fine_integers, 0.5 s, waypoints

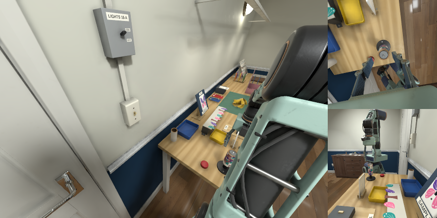R 317 -312 194, 1 1 -100, -75 -66 -1, 68. Base. Camera 7 119 687, 82 -15 -56, -18 -98 0
31732,-31211,19436,-28520,12906,-63,6836,0,0,0

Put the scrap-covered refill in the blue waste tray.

31465,-31644,14306,-28571,12933,-83,6836,-11,-11,0
